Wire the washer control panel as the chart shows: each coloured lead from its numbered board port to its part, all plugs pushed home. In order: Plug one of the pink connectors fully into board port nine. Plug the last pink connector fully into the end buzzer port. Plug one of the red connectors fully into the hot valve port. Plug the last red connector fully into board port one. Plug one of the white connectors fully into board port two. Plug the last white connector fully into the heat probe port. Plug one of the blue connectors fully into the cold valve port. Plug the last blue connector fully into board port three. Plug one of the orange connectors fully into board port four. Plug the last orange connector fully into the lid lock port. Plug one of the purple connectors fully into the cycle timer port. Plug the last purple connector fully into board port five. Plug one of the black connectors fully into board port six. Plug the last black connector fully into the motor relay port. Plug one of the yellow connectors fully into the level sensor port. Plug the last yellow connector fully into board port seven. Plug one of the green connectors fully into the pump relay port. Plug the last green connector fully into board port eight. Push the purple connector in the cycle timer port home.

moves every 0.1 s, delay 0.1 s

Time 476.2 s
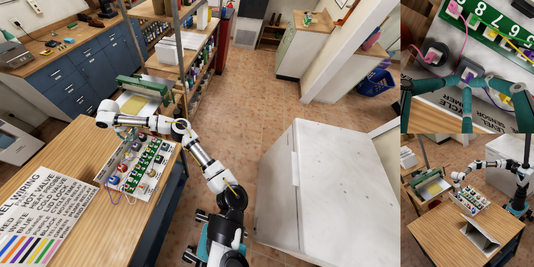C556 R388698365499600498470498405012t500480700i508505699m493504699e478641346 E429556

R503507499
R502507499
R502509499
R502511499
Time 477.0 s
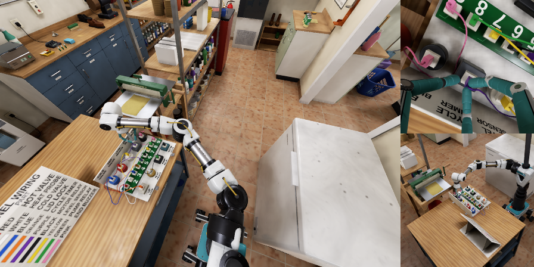C556 R388702366499600498470498405012t500480700i508504698m493504698e478644348 E429556

R501501500i496498501m502501502
R501500500i497499501m502502502
hold
hold
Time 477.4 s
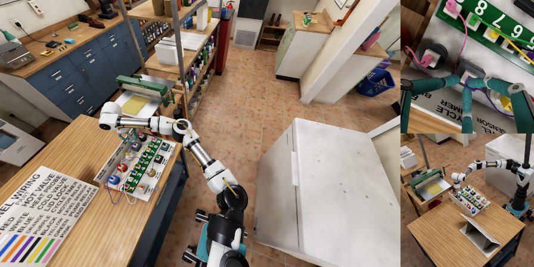C556 R388701366499600498470498405011t500480700i506504700m493504700e478644348 E429556

Ri502501499m499500499
Ri504501499m497501499
Ri504501499m496501499
R502494499t500501500i511505500m489506500
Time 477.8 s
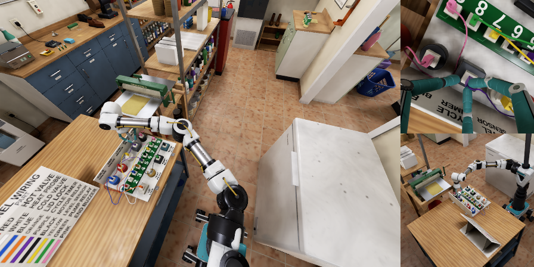C556 R388701365499600498470498405012t500480700i507505699m493505699e479643347 E429556

R502482498t500496500i517509501m483509501
R502469498t500490500i518511500m479512500
R504457498t500487500i513508500m486508500e494480492
R514453499i506504500m494503500e504479499
